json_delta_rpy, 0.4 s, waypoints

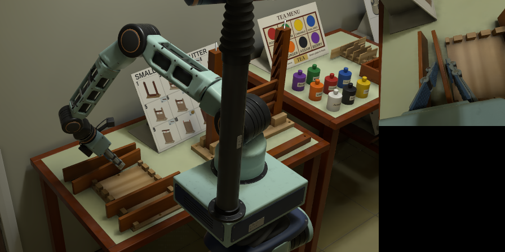R 535 93 46, 6 -53 -84, -99 -10 -1, 25. Base. Camera -800 798 1169, 67 -51 -55, -60 -80 1

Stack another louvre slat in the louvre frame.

{"arm": {"position": {"x": 0.2, "y": -3.1, "z": -4.4}, "rotation": {"roll": 0.1, "pitch": -0.1, "yaw": 0.1}}, "base": {"forward": -0.1, "left": -0.2, "turn_left": 0.0}}
